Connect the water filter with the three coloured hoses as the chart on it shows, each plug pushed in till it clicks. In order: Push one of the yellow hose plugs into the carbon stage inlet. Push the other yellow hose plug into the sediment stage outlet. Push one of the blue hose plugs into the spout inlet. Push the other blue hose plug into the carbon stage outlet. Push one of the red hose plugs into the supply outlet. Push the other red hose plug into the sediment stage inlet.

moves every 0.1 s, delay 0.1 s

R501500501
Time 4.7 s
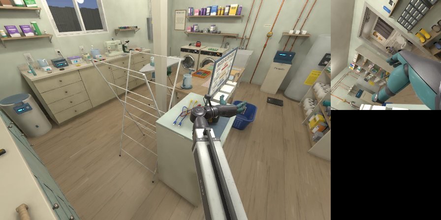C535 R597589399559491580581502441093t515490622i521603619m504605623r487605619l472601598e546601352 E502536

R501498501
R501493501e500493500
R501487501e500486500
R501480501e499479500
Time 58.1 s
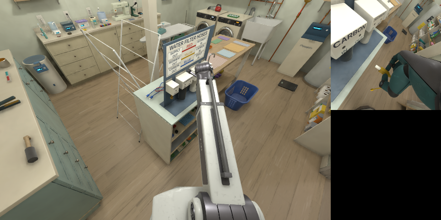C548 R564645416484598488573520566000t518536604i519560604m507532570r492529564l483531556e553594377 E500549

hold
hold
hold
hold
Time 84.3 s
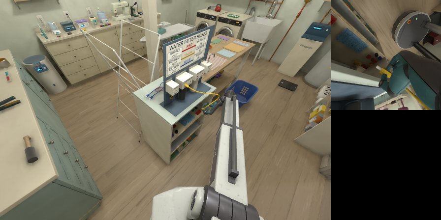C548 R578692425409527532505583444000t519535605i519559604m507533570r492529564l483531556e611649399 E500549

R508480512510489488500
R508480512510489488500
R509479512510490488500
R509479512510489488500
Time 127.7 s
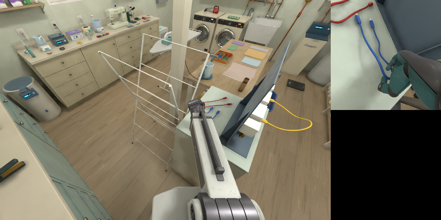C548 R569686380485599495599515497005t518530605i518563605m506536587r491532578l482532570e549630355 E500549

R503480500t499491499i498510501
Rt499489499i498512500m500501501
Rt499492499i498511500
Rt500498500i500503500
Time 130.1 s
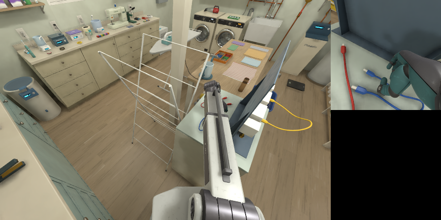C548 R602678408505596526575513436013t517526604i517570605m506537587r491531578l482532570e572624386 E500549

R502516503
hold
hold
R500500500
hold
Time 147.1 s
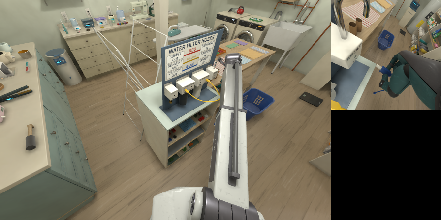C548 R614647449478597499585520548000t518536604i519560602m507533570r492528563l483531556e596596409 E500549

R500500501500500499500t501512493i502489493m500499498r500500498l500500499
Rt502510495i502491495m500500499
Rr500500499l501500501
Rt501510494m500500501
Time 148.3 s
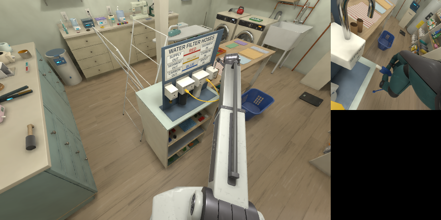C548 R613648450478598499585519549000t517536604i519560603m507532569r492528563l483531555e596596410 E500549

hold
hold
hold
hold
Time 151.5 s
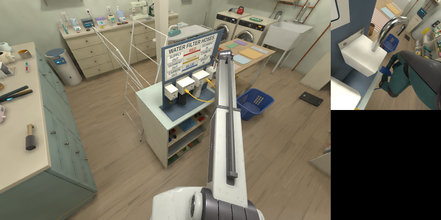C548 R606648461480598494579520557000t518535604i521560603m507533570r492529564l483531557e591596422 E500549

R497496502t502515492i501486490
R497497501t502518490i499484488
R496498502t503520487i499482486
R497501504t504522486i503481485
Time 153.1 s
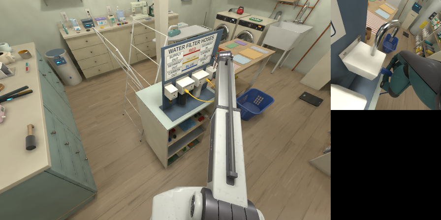C548 R604647464473596508585520549000t516536604i519559602m507533570r492529564l483531557e590597419 E500549

R493499507504506502500
R491499508499507499500
R490499510497506498500t506523483i504481487
R489500511497504498500
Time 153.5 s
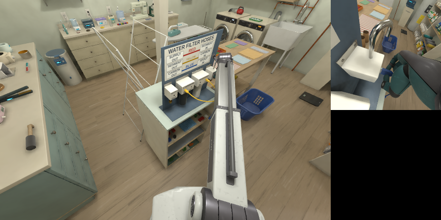C548 R603647465471594517589520542000t513537604i519560602m507533570r492529564l483531557e588598417 E500549

R490501511
R490502511498499499500
R490501510
R491499507498499499500
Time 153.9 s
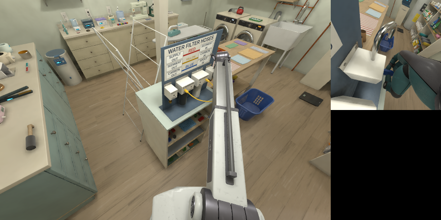C548 R602647466473595516591519538000t510538603i519560603m507533570r492529564l483531557e586598421 E500549

R491497506
R491497505499498499500
R493497502500494500500
R496497499501490501500t508516489i503483489
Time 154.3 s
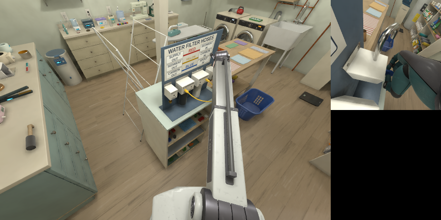C548 R602647466473595515591519538000t510539603i519561603m507533570r492529564l483531557e585597421 E500549

R496497499t502506497i501494497
R496497500501497500500t499500500i500500499r500500499
Rt499499499i500499499r500500499
R496499501500499499500i500498499r499500500
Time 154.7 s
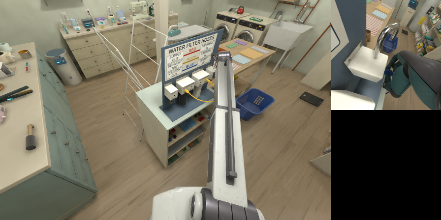C548 R602647465471595514587520545000t510538603i519564605m507533570r492529564l483531557e588597418 E500549

Rt499498500i500498499r499500500
R499500499500499500500t499496500i500499499r501500500
R505502494501495501500t501493501i500501499m500500505r500500503l500500504
R510503489502492501500t504495501i500500499m500501508r500501507l500500506
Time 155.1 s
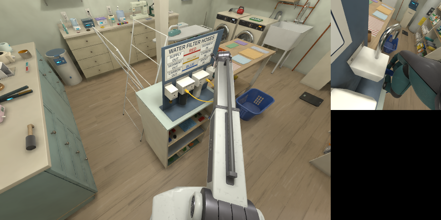C548 R602646465471595514586520546000t510536603i518567605m507533570r492529564l482531557e588597418 E500549

R512504488502491501500t505494501i500502500m500502511l500500504
R510503491502493501500t505496501m499503510r499500503l501500506
R506502495501496501500m499502507r499501507l500502507
R502500498t502499500i499500501l500502507
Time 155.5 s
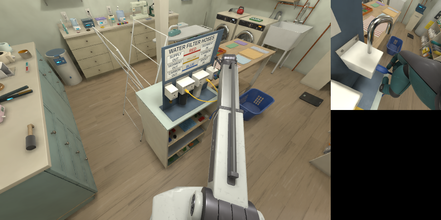C548 R606648461468594513580519556008t515529604i518568604m507534581r492530571l482531563e595599412 E500549

Rm500501503r500501503l500501505
Rt501500500i500499500r500501502
Ri500499500m500501502l500500502
hold
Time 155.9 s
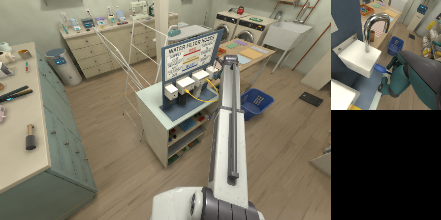C548 R606648461467594513580520557009t517528604i517569605m506536586r492531577l482532569e596599412 E500549

hold
R501501500
hold
hold
hold
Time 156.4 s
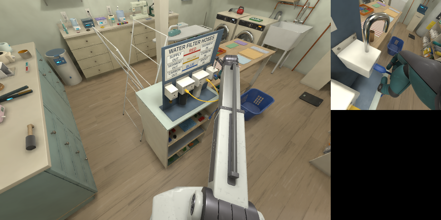C548 R606648461467594513580520557009t517528604i517568605m506536586r492531578l482532570e596599412 E500549

R506487495500501501500t500496500i500503500
R513476489499503503500t500495500i500504500
R516473481499506507500
R515478478499510511500
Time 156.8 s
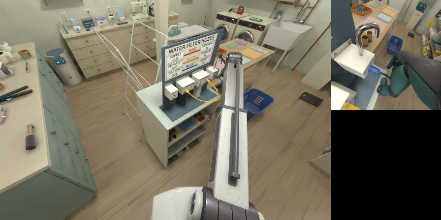C548 R610642457465593514581522555015t517524604i518571605m506536587r492531578l482532570e598594410 E500549

R512486478499512514500
R509493480498513514500
R506500482498513514500
R505504483498512514500
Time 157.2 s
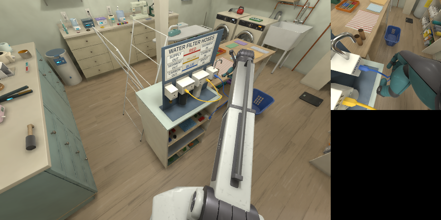C548 R614636449451585520583539539016t517523604i517572605m506536587r492531578l482532570e606588403 E500549

R504506484497512515500
R503508485497512515500
R502509486497512514500
R502511486497512514500
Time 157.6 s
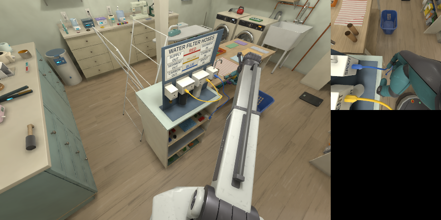C548 R614639442438574527579558523016t517523604i517572605m506536587r492531578l482532570e613590397 E500549

R502512486497512515500
R502513486497512515500
R502514487497511515500
R502516488496511515500
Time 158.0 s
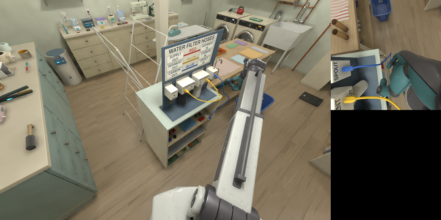C548 R615643436429561537567574507016t517523604i517572605m506536587r492531578l482532570e619596391 E500549

R503517488496511515500
R502518488497510515500
R503519489497510515500
R503520490497510515500
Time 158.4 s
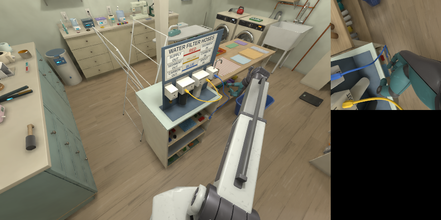C548 R615650431424546546549587494016t517523604i517572605m506536587r492531578l482532570e625604386 E500549

R503522490498510516500
R504522490498510516500
R504523491498510516500
R504523493499510516500
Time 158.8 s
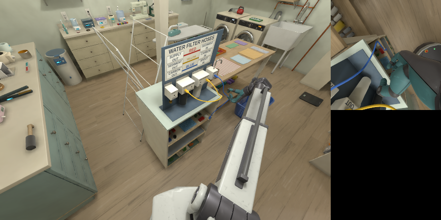C548 R617659427423530556526595485016t517523604i517572605m506536587r492531578l482532570e632615380 E500549

R504524494499511516500
R505524494499511515500
R505524495499510515500
R505524496499510515500
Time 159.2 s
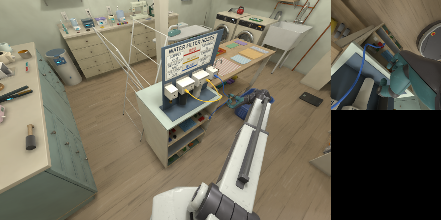C548 R619668425428513568501598482016t517523604i517572605m506536587r492531578l482532570e637629374 E500549

R505523497499511515500
R504521498499510513500
R503518499499509511500
R503515500499507509500
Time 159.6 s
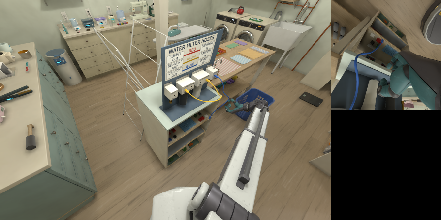C548 R621677424438500578478596482016t517523604i517572605m506536587r492531578l482532570e640643369 E500549

R501508500499504506500
R500503501
hold
hold
hold
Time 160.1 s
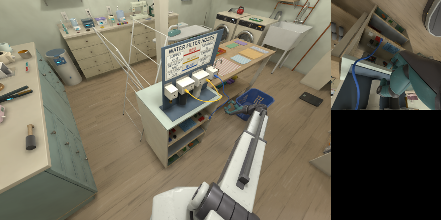C548 R622680424442497581470594482016t517523604i517572605m506536587r492531578l482532570e641648368 E500549

hold
hold
hold
R499500501
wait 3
R501506500500503503500
R502512501499506508500
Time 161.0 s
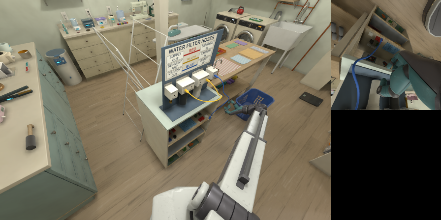C548 R621680424442496581470594483016t517523604i517572605m506536587r492531578l482532570e641648368 E500549

R503517501498508511500
R503521501497510513500
R503522502497511514500
R503522503497511514500
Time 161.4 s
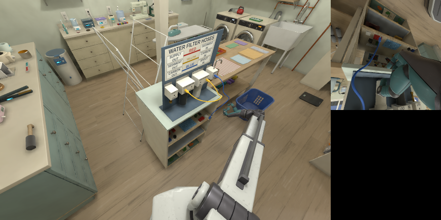C548 R623687425454490588452587485016t517523604i517572605m506536587r492531578l482532570e641657366 E500549

R502522503497510514500
R502521504496510514500
R501521504495510515500
R500522505495510515500
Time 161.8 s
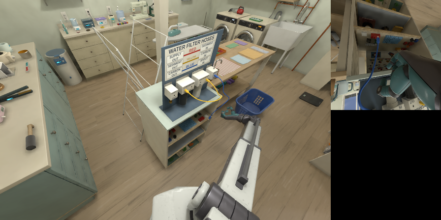C548 R625696427471487595433574489016t517523604i517572605m506536587r492531578l482532570e641669364 E500549

R499522505496510514500
R498522505496510514500
R497521504495510515500
R497521504495509515500
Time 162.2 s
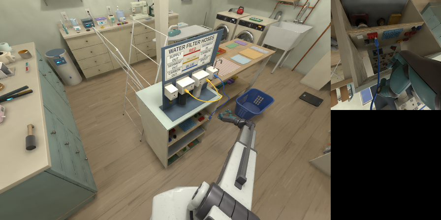C548 R625705428488489599418557496016t517523604i517572605m506536587r492531578l482532570e638680363 E500549

R496521505495509515500
R495521505495509515500
R495521505495509515500
R494521504495509515500
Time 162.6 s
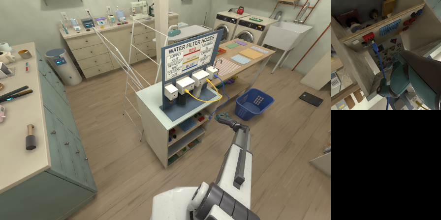C548 R624714430503495600407537505016t517523604i517572605m506536587r492531578l482532570e634689362 E500549

R493520504495509515500
R491520503495508515500
R491519503496508515500
R491519503496508514500
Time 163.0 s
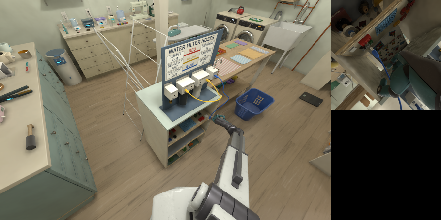C548 R621723432516505599402516515016t517523604i517572605m506536587r492531578l482532570e628698362 E500549

R491517502496507513500
R492514501496506511500
R493511501497505508500
R495508501498504506500
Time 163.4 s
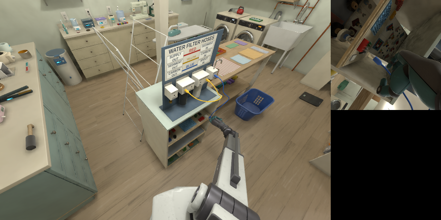C548 R618730432524514596403500524016t517523604i517572605m506536587r492531578l482532570e622705362 E500549

R497505500499502504500
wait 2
R500500501
hold
R497503502499496502500
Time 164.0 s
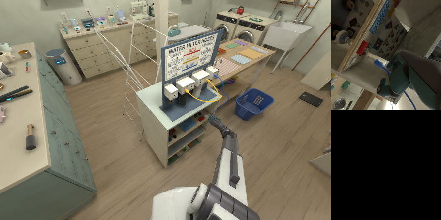C548 R617732432526516595404496527016t517523604i517572605m506536587r492531578l482532570e620707361 E500549

R494505504498492504500
R493507505498490506500
R492508506498489506500
R492508507497489506500
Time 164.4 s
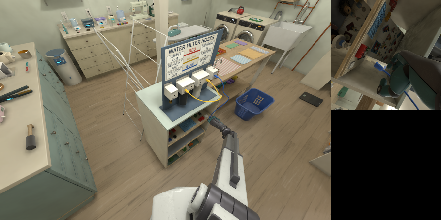C548 R614734433516519597402491518016t517523604i517572605m506536587r492531578l482532570e623708364 E500549

R493508507497490506500
R494508508498491506500
R494507509498492505500
R495506512499493503500
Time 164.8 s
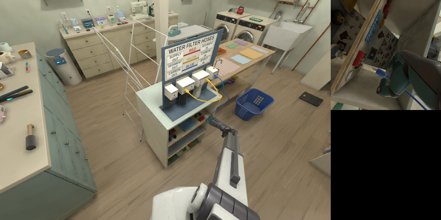C548 R611737436500523597402483504016t517523604i517572605m506536587r492531578l482532570e628712371 E500549

R496506514499495502500
R497505514
R498503511
R500501506
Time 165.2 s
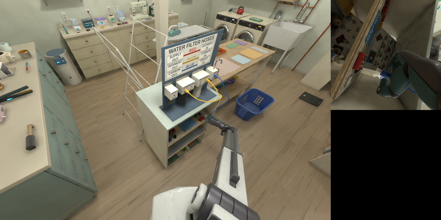C548 R609740441492524597402480497016t517523604i517572605m506536587r492531578l482532570e630715378 E500549

hold
R500500501t500502500i500498500
Rt500505500i500495500
Ri500495500
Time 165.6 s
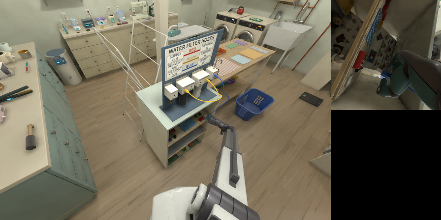C548 R609740443492524597402480497016t517523604i518572605m506536587r492531578l482532570e630716379 E500549

Rt500504500i500495500
Ri501495499
Ri501495499
Rt501502500i501495499
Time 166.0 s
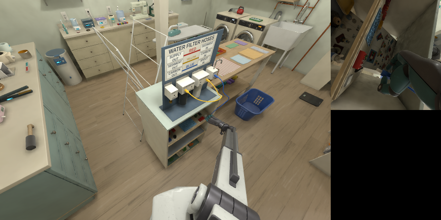C548 R608740443492524597402480497007t517529604i518565605m506536587r492531578l482532570e630716379 E500549

Rt500503500i500495499
Rt500504500i500495499
Rt500504500i501495499
Rt501508495i502492495m500499498r500499498l501500499
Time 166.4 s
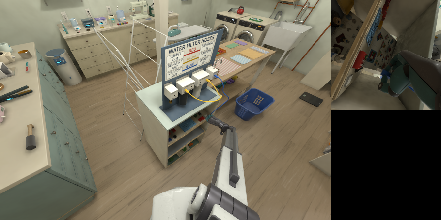C548 R608740443493524597402480497002t517531605i519560604m506536587r492531578l482532570e630716379 E500549

Rt502517489i503484488m500498496r500499496l501500497
Rt503524484i505479482m500498496l502499496
Rm500498496r500499496l502499496
Rt503526482i504479484m500498496r500499496l502499496
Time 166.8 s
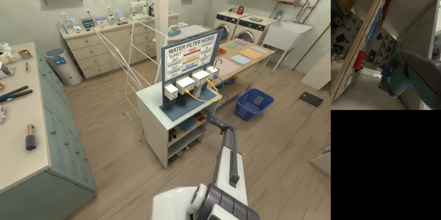C548 R608740443493524597402480497000t518533605i520557602m506535583r492531576l483531567e630716379 E500549

Rm500499496r500499496l501499496
Rt504525480m500499496r500499496l501499496
R501498499m501499496r500499496l501500497
R505491495501499499500m501499496r500499496l500500498
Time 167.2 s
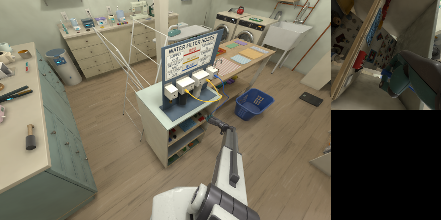C548 R608740443493524597402480497000t518534606i519557603m506533578r492529571l484530562e630716379 E500549

R508483490501497496500m500499496r500499496l500500498
R509475487502495492500
R508471488504493488500t502525479m500500497r500500496l500501499
R506471491505491486500
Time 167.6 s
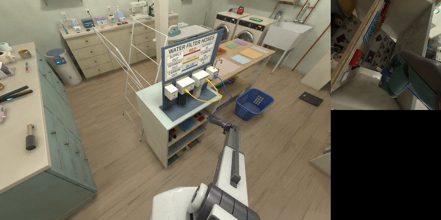C548 R611733439490523597401486493000t519535606i519558603m507532574r492528568l484530559e633709376 E500549

R504473493505490485500
R503475495504490484500m500501498r500500497l500501499
R502477495504490484500
R501478496505489484500
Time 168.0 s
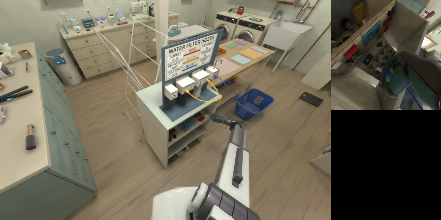C548 R613721435482519596402508480000t519535606i519558603m507532571r492528565l483531557e636694376 E500549

R501479497505489485500
R501480497504489485500
R501480497504489485500
R501480498504489485500
